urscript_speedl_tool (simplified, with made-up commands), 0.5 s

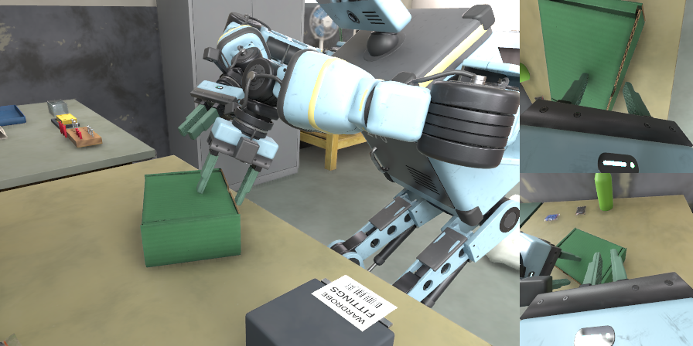R -136 208 747, -56 47 -68, -79 -7 61, 17. L -70 296 653, -41 90 -10, 88 43 21, 63. Base. Camera 1143, 0 37 93, 100 0 0

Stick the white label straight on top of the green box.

right: speedl(in_tool([-0.002, -0.026, 0.059, 0.44, -0.24, -0.19]), a=5)
right: rq_move(216)
left: speedl(in_tool([-0.114, 0.017, -0.091, 0.16, -0.04, -0.06]), a=5)
left: rq_move(164)
set_base([0.000, 0.000, 0.000])
